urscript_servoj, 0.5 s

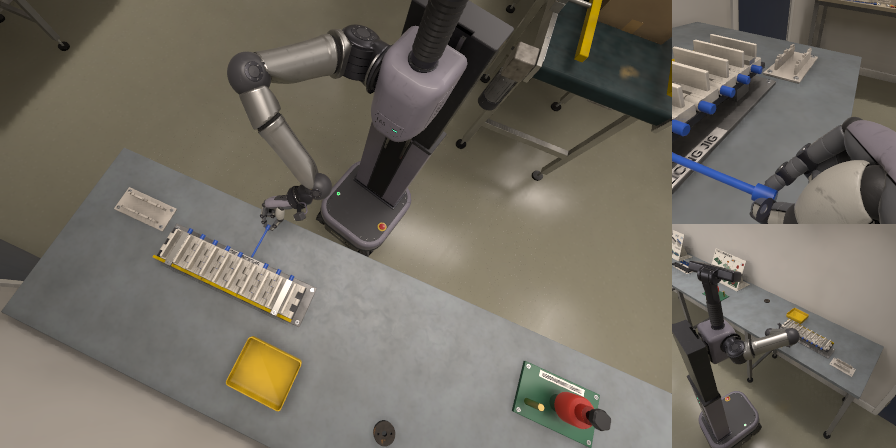R joints 107 27 47 118 45 88 14, 513 -106 65, 65 15 -75, 22 -98 0, 2, tips 13 29 104, 14 49 105, 6 38 52, -9 36 47. Torso joints 799. Base. Camera 608 157 912, -25 -13 -96, -62 78 5
servoj([1.8654, 0.4697, 0.8237, 2.0567, 0.7837, 1.5406, 0.2358])
rq_move(250)
set_thumb([0.013, 0.029, 0.104])
set_index([0.014, 0.049, 0.105])
set_middle([0.006, 0.038, 0.052])
set_ring([-0.009, 0.036, 0.047])
set_torso([0.799])
set_base([0.000, 0.000, 0.0000])

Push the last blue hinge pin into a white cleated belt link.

servoj([1.8476, 0.4412, 0.8338, 2.0161, 0.7904, 1.5316, 0.2311])
rq_move(255)
set_thumb([0.015, 0.039, 0.101])
set_index([0.015, 0.038, 0.101])
set_ring([-0.009, 0.037, 0.047])
set_base([0.000, 0.000, 0.0002])
